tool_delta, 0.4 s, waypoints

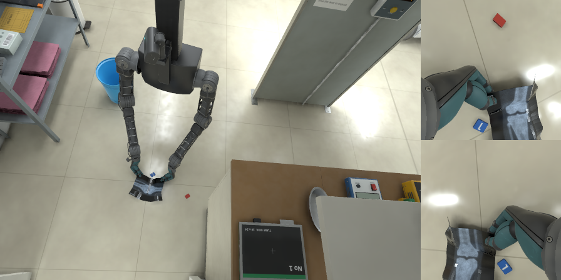R -258 1871 534, 51 47 -72, -57 81 13, 0, tips 15 40 124, 21 50 126, 5 49 125, -12 47 122. L -85 1872 504, -77 48 -43, -57 -81 12, 0, tips 16 -40 124, 21 -50 125, 5 -51 125, -12 -46 121. Base. Camera 1910, 13 90 42, 99 -15 0

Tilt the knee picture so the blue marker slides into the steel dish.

R445502459501499500501t500524489i498481491m500493496r501497499 L444499461500501499500t503474487i498519491m500508496r500500499 B500500500
